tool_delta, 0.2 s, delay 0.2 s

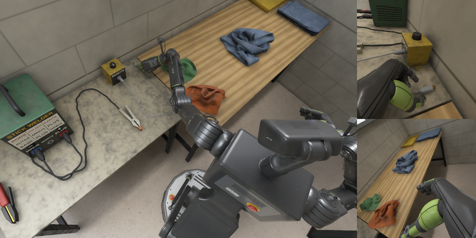R 613 689 409, -71 53 46, 61 15 78, 96, tips 15 -12 123, 21 106 124, 4 106 125, -13 107 122, -28 104 102. L -95 964 874, -46 72 52, 75 0 66, 20, tips 15 -22 124, 15 -71 125, 6 -44 74, -10 -40 66, -21 -39 60. Base. Camera 1022, 12 88 46, 99 -13 0

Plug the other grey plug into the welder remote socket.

R500500500500500500500 L499500505500500500499t500500500m500500500r500500500l501500500 B500500500
